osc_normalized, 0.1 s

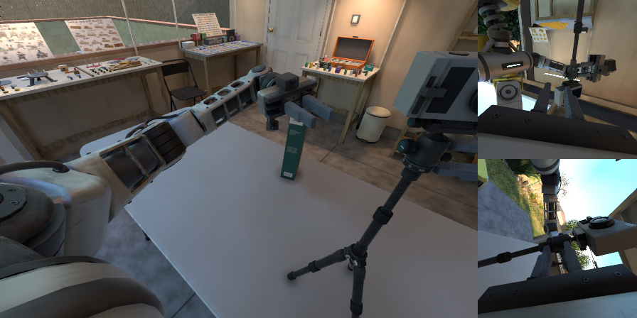R 444 -29 463, -49 87 0, 5 3 100, 26. L 452 149 462, -48 -88 0, 86 -47 17, 26. Base. Camera 108 53 624, 62 49 -61, 62 -79 0

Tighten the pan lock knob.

[0.004, -0.004, -0.002, 0.000, 0.000, 0.000, 0.53, 0.000, 0.000, 0.000, 0.000, 0.000, 0.000, 0.53, 0.000, 0.000, 0.000]
